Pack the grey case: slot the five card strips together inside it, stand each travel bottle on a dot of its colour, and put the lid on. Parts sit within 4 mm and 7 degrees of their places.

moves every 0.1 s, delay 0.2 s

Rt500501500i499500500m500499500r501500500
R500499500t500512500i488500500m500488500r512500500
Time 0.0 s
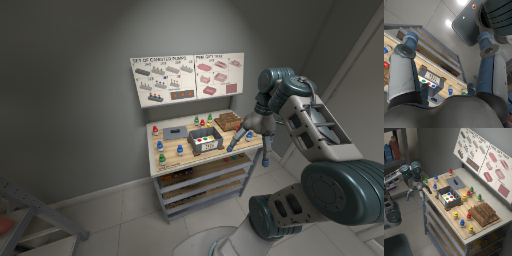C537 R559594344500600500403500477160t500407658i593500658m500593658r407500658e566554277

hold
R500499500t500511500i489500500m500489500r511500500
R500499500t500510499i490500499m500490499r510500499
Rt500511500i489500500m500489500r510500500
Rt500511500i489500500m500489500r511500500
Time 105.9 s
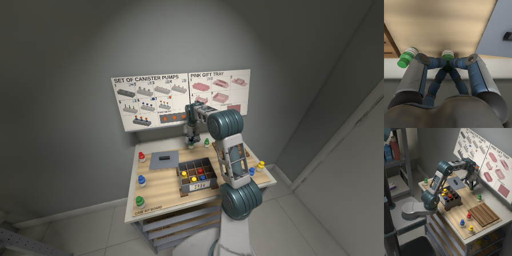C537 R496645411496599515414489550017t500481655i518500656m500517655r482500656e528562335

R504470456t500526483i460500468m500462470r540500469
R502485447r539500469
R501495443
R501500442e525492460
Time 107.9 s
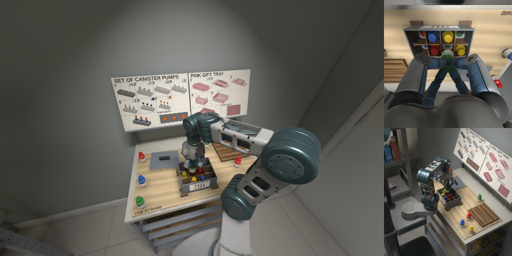C537 R498635353496599511414491551016t500482655i518500656m500517655r482500655e552554297

R500529500
R500525500
R500521500
R500515500
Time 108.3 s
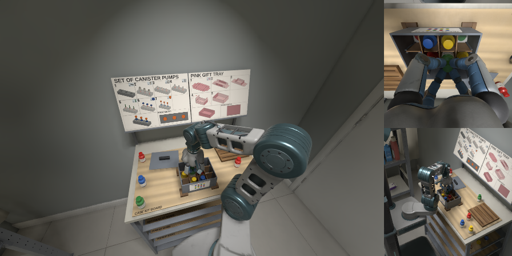C537 R498647353496599511414491551016t500482655i518500656m500517655r482500655e548553300

R500510500
R500505499
hold
hold
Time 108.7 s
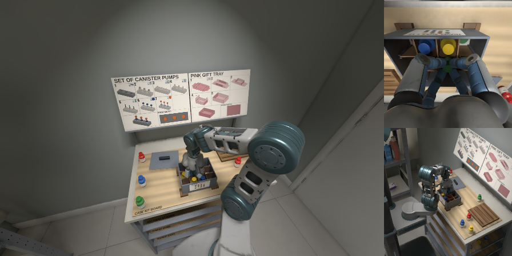C537 R498652353496599511414491551016t500482655i518500656m500517655r482500655e546553301

hold
Rt500513493i477500486m500479487r522500487
Rt500501500i501500500m500500499r501500500
Rt500498500i502500500m500502500r498500500
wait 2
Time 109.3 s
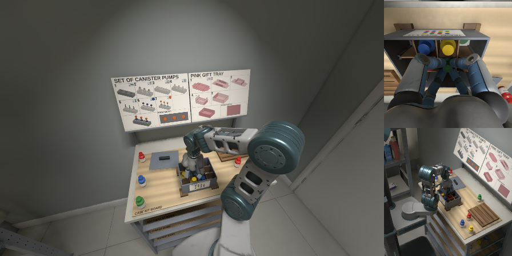C537 R498652353496599511414491551020t500480656i520500656m500519656r480500656e546553301

hold
R501494500
R501483500
R502473504
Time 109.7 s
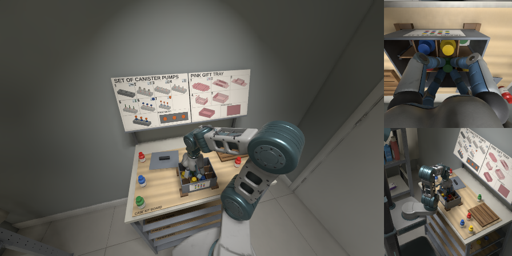C537 R499651352496599511414491551022t500479655i520500656m500520656r479500656e547553301

R504467511
R510473524i499500499m500499499r501500499
R516487539501500500500
R521497549
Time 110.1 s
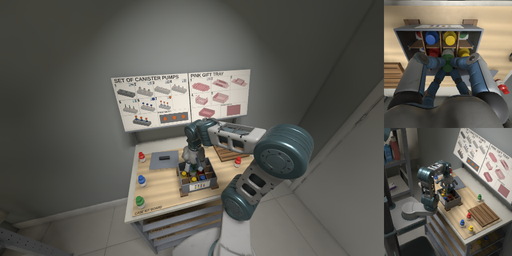C537 R500639358496599511414491551022t500479655i520500656m500520656r479500656e549553299

R522501552t500499501i503500501m500503501r497500501
R522501552502501499500t500497502i504500502m500505502r496500502
R522501551i505500502r496500502
R521500551502500500500t500497501r497500501
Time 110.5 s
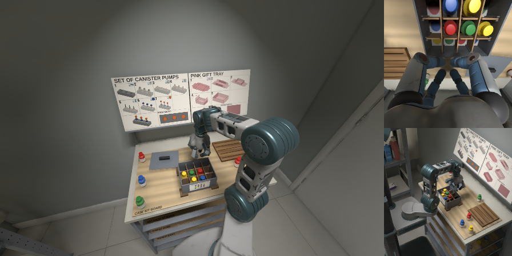C537 R509639379496599512414491551024t500478656i521500656m500521656r478500656e543553310

R522501552m500502501r498500501
R522503551502500500500
R520507549
R518510543502500500500
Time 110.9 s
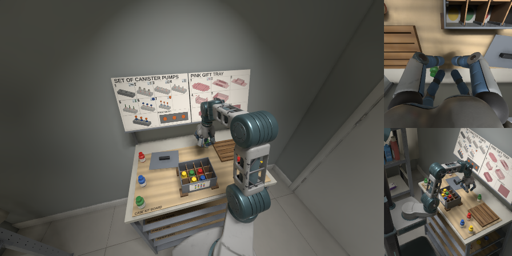C537 R518639400496599513414490550030t500475657i524500657m500524657r476500657e541557325

R514511536
R510509527
R506507517
R503504509
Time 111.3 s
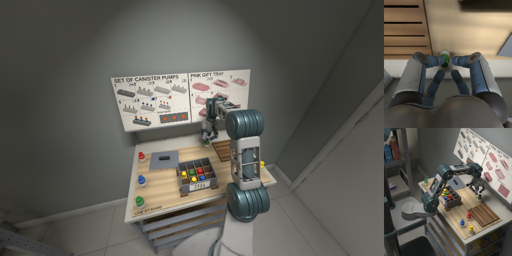C537 R525643416496599514414490550030t500475657i524500657m500524657r475500657e541563338

hold
hold
R499500500501500500500
hold
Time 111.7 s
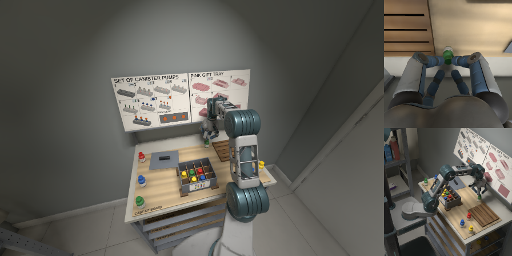C537 R526644418496599514414489550030t500475657i524500657m500524657r475500657e541564339

hold
R499507502
R499514505
R498520506
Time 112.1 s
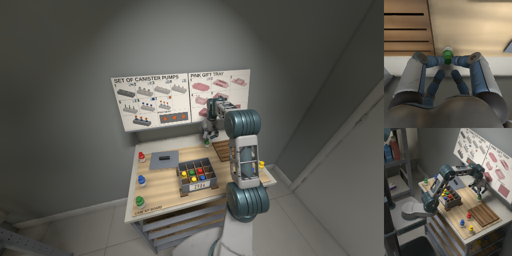C537 R525645419496599515414489550030t500475657i524500657m500524657r475500657e540564340

R498520506
R499516503
R500510502
hold
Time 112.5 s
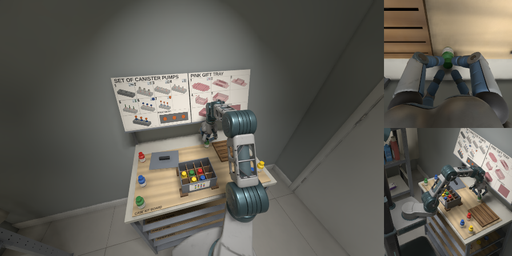C537 R525653421496599515414489550030t500475657i524500657m500524657r475500657e540566343

R500501500
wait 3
Rt500504500i496500500m500496500r505500500
hold
Rt500504500i495500500m500496500r505500500
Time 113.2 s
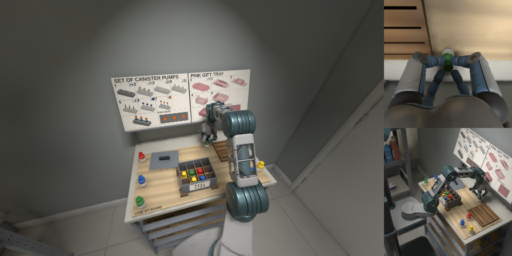C537 R525654421496599515414489550029t500476657i524500657m500524657r476500658e540567344

Rt500503499i495500498m500495498r505500498
Rt500512494i480500490m500481490r520500490
Rt500518490i473500483m500473484r527500483
Rt500515492i476500486m500477487r524500486
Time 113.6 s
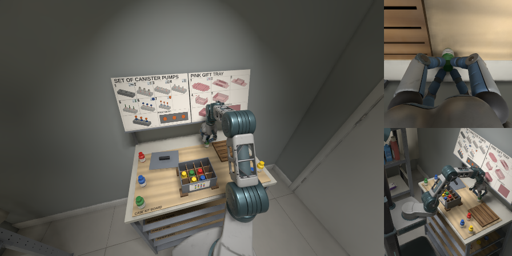C537 R525654421496599515414489550019t500480656i520500657m500519656r481500657e539567344

Ri477500487m500479488r522500487
R500494498i477500487m500478488r522500487
R501483496m500478487r523500486
R502469491
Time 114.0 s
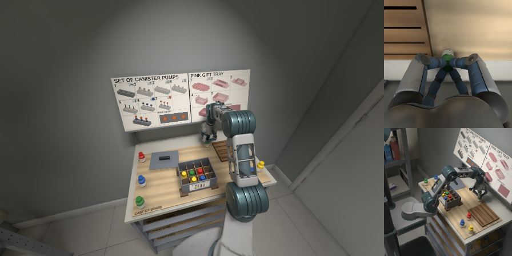C537 R525653421496599515414489550017t500481656i519500656m500518656r482500656e540566343

R503456487
R501451480t500517491i473500484m500474485r526500484e507486475
R497453472t500519489i470500480m500471481r529500480
R491464462t500521488i467500478m500468479r532500478
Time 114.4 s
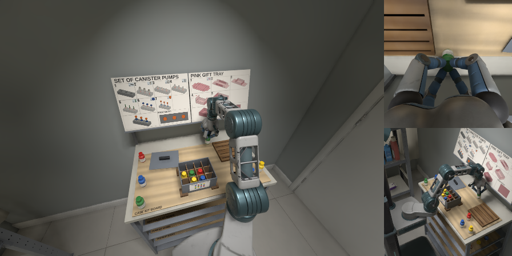C537 R525637415496599516414489550017t500481656i519500656m500518656r483500656e542561335

R484478453
R479490448i467500477m500468478r533500477
R478497447
R477501447
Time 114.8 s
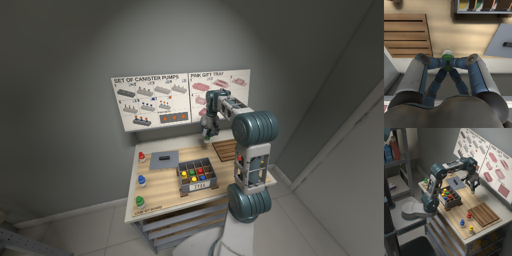C537 R520626397496599516414488550017t500482656i518500656m500517656r483500656e543554318

R477504448
R480506453
R483507461
R488507471
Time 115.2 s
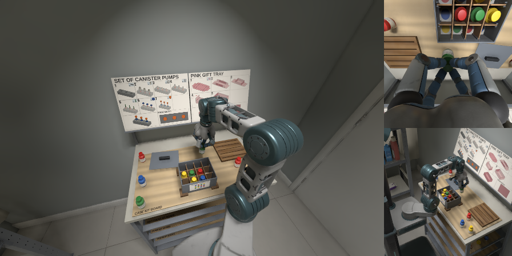C537 R511627376496599516414488550017t500482656i518500656m500517656r483500656e547553302

R492505481
R496503490
Rt500519489i469499480m500471481r530499480
Rt500514493i476499486m500478487r523499487
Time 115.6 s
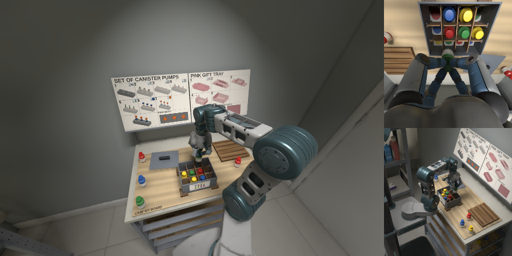C537 R507629367496599516414489550017t500482656i518500656m500517656r483500656e549553298

R500500500i476499486
Ri476499486
Ri476499486r523499486
hold
R500500500
R499505500498500500500
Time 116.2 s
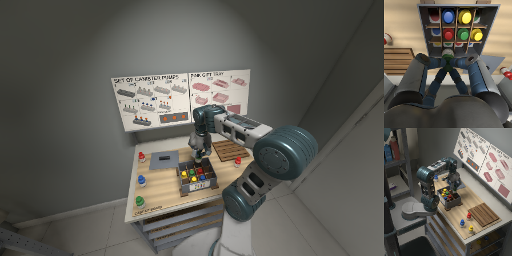C537 R507630367496599515414489550017t500481656i519500656m500518656r482500656e549553298

R499513500496500500500
R500522501
R501528500
R501529496505500501500t500515492i475499485m500476486r525499485
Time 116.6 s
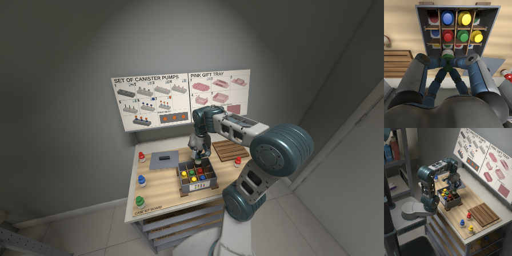C537 R507633367496599512414491551017t500481656i519500656m500518656r482500656e548553299

R501527495509500503500t500517490i471499482m500473483r528499482
R501523495509500503500t500520489i468499479m500470480r531499479
R501519496507500502500t500521488i467499477m500469479r532499478
R500514498504500501500i466499477m500468478r533499477e505499501
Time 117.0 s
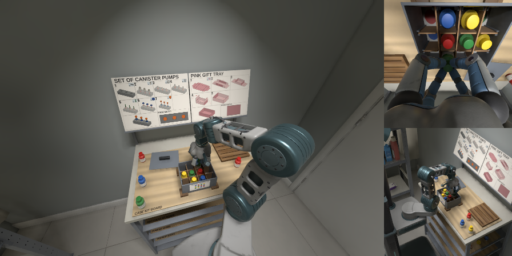C537 R507646366493598521415484550017t500481655i518500656m500517656r483500656e549553299

R500510499i466499477r533499477e503499505
Re501499504
R500501500t500519490i469499480m500471481r530499480
Rt500514493i476499486m500478487r523499486
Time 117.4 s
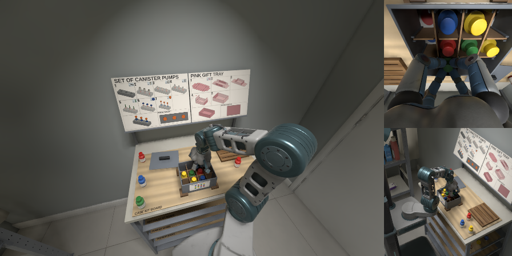C537 R507651365493597524415481549017t500482655i518500656m500517656r483500656e550553299

Ri476499486r523499486
Ri476499486r523499486
R500500500t500507497i487499494m500488494r512499494
Rt500501500i499500500m500499500r501500500
Rt500498500i502500500m500502500r498500500
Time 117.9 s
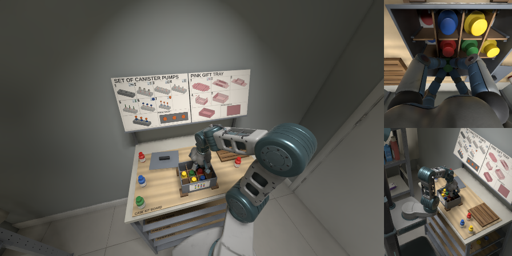C537 R507651365493597524415481549017t500481656i518500656m500518656r482500656e551553299

Rt500498500m500502500r498500500
Ri501500499
hold
R500494500i501500500m500501500r499500500
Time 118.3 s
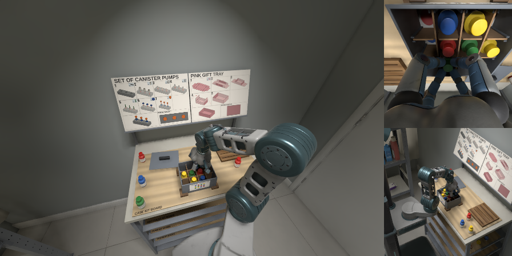C537 R507651365492597524415481549023t500479656i521500657m500520656r480500657e550553299

R500483500t500499500i502500500m500502500r497500500
R506473501499500499500t500498501i503500501m500503501r496500501
R517470503497500499500t500497501m500503501
R532476507495500499500i502500501m500503501
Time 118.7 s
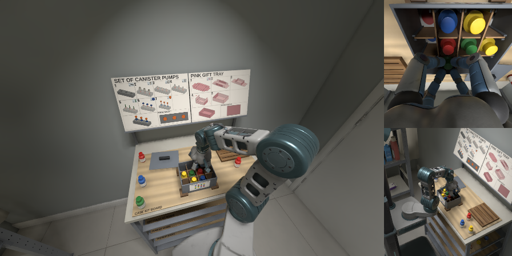C537 R508646365493597524415481549024t500478656i522500656m500521656r478500657e553553297

R546489510494500498500
R554498511494500498500r499500500
R556500512494500498500
R557500511494500498500
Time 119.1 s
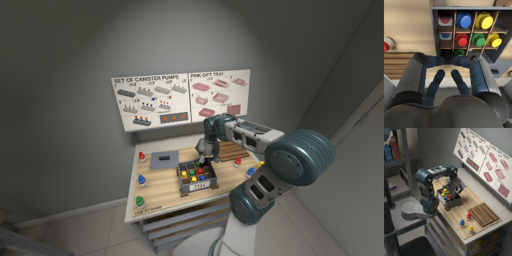C537 R523639368495598517414487550029t500476657i524500657m500524657r476500657e556553295

R557501511494500498500
R555502511495500498500
R554505512495501498500
R549508510495501498500
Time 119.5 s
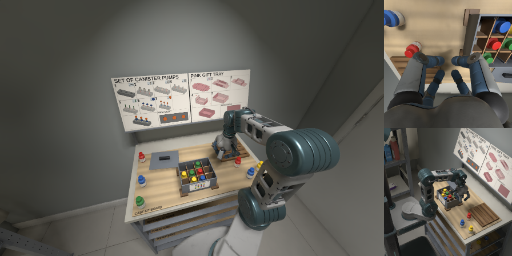C537 R547639373497600508414493551030t500476657i524500657m500524657r475500657e558553300

R541510508496500498500
R529509506497500498500
R519506504
R510504502
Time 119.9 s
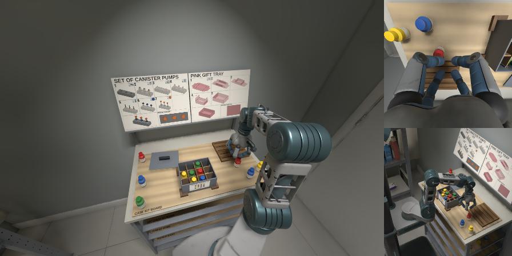C537 R566642376499600501414498551030t500476657i524500657m500524657r475500657e562554308

R504501501500500499500
hold
hold
R499500500
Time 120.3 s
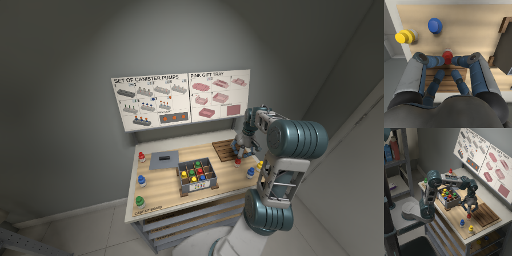C537 R570644377500600500414500551030t500476657i524500657m500524657r475500657e562554310

hold
hold
R500507501
R501515502
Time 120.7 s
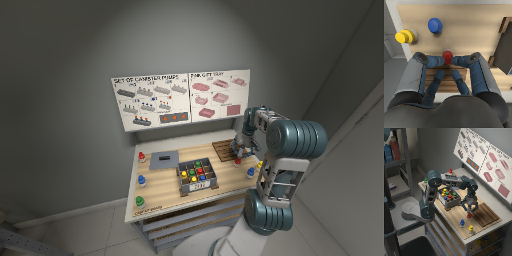C537 R570644377500600500414500551030t500476657i524500657m500524657r475500657e562554310

R501520502
R500520501
R500515500
R500509500
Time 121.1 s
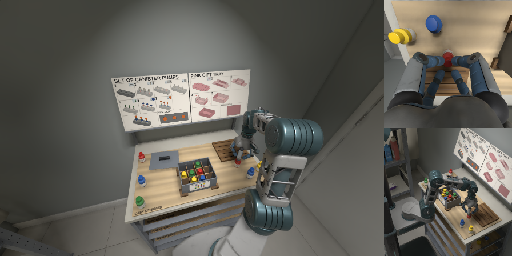C537 R570651378500600500414500551030t500476657i524500657m500524657r475500657e563555313

R500505499
hold
hold
hold
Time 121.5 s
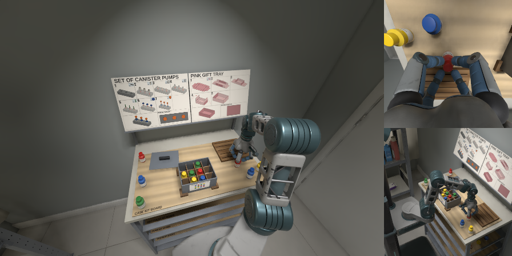C537 R570654378500600500414500551030t500476657i524500657m500524657r475500657e563556314

Rt500504500i495500500m500496500r505500500
hold
Rt500504500m500495500
Rt500503499i494500498m500494498r506500498
Rt500510495i483500492m500483492r517500492
Rt500517491i474500485m500475485r526500485
Rt500515492i476500486r524500486
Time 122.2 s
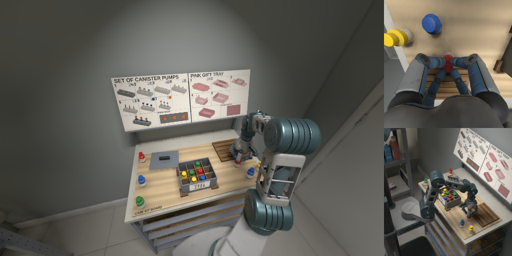C537 R570654378500600500414500551021t500480657i519500657m500520657r480500657e563556314

Ri477500486m500478487r522500486
R500493500t500513493i478500487m500479488r522500487
R500482500
R499468500t500514493i477500486m500478487r523500487
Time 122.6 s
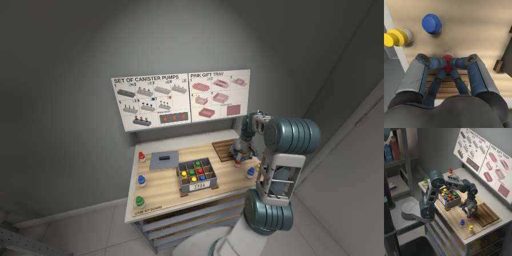C537 R570653378500600500414500551017t500482656i518500657m500518656r482500656e563556314

R498454499i476500486m500477487r524500486
R490451494e498496480
R477459485
R465473476
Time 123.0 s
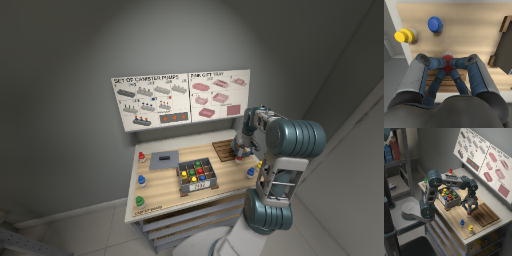C537 R569638378500600500414500552017t500482656i518500657m500518656r482500656e562554307

R456487471
R452497469
R451501468
R451501469
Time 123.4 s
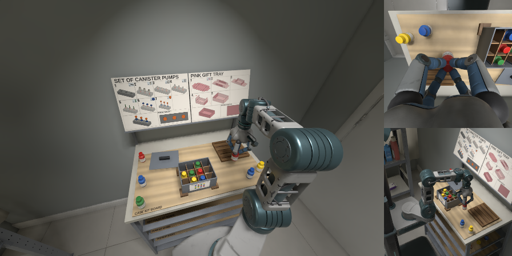C537 R554628367501600501414500552017t500482656i518500657m500518656r482500656e559553294

R452501469
R457501472
R464501476
R472501482
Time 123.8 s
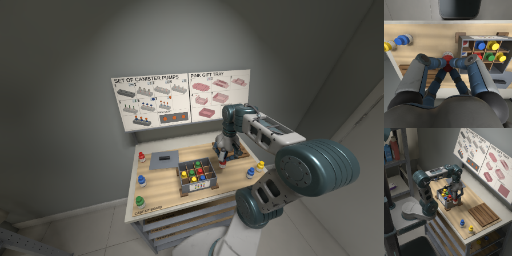C537 R534629354501600501414500552017t500482656i518500657m500518656r482500656e559554286

R482501488
R490500494
hold
hold
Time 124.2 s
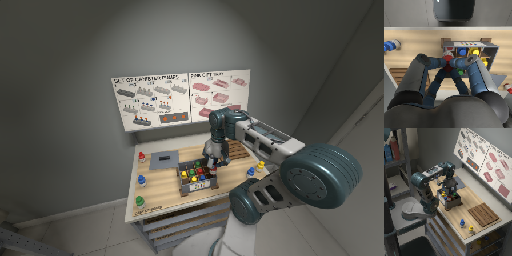C537 R524629348501600500414500552017t500482656i518500657m500518656r482500656e560555285

R500501500
hold
hold
hold
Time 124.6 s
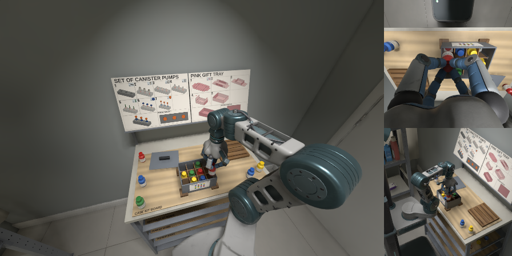C537 R524629347500600500414500551017t500482656i518500657m500518656r482500656e560555285

R500508500500500501500
R500518499
R499525500499500500500
R498528501498500498500
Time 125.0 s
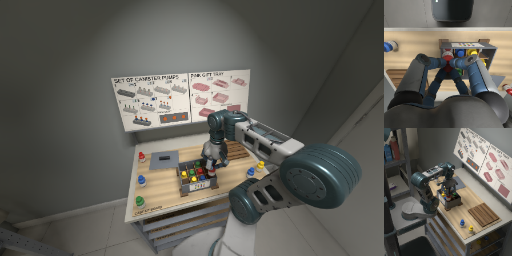C537 R524633347499600500414500552017t500482656i518500657m500518656r482500656e559555286

R495527503496500493500
R494524503494500490500
R493520504495500490500
R496517503496500493500
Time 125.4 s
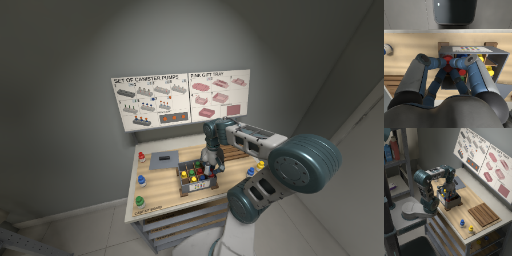C537 R522644348508599494415510551017t500482656i518500657m500518656r482500656e553553295

R498514501498500496500
R499510500
R500505500
hold
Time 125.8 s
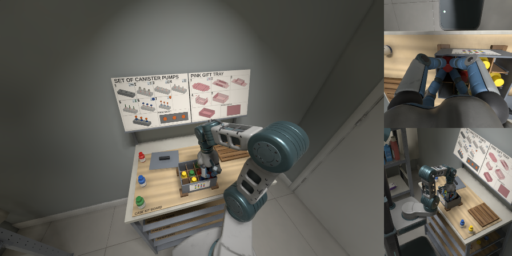C537 R521650349515598490416518551017t500482656i518500657m500518656r482500656e547553302

R500500500
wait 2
Rt500507497i487500493m500488494r512500494
Rt500499500i499500500m500499500r499500500
Rt500498500i502500500m500502500r498500500
Rt500497500i503500500m500503500r497500500
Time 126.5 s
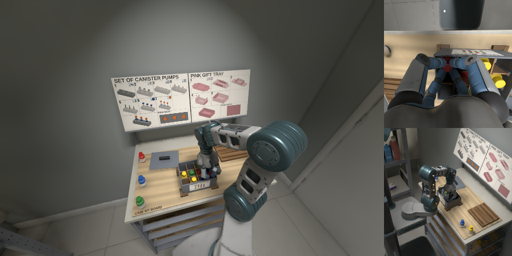C537 R521651349515598490416518551018t500481656i518500657m500518656r481500657e547553302

hold
hold
Rt500499500i503500500m500502500r498500500
Ri502500500
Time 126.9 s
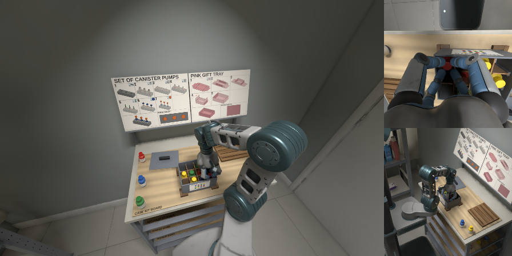C537 R521651349515598490416518551024t500478656i521500657m500521657r478500657e547553302

R500494500i502500500
R500484500t500499501m500502501
R506475500501500501500t500498501i501500501r499500501
R517471502501500502500
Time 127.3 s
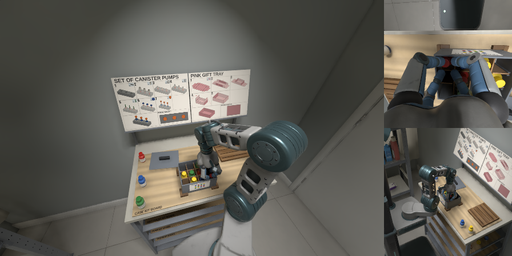C537 R521649349515598490416518551026t500478656i523500657m500523657r477500657e548553301

R532476504502500503500i501500500
R546488506502500503500i501500500m500501500r499500500
R555497507502500503500
R557501507502500503500
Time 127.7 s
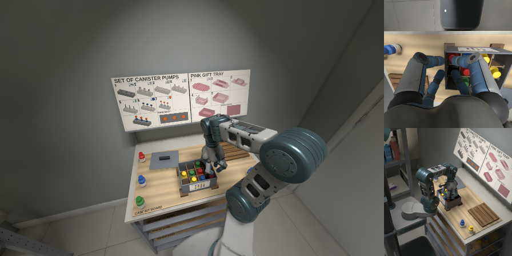C537 R531639350511599493415513551029t500476657i524500657m500524657r476500658e556553292

R556501507502500503500
R556500508503500503500
R556502507503500503500
R554506507503500502500
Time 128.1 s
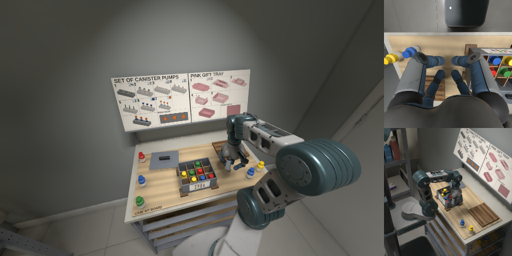C537 R554639353506600495414507551030t500476657i525500657m500525657r475500657e560553288

R548508506502500502500
R539509506502500502500
R529509504
R519507502501500500500
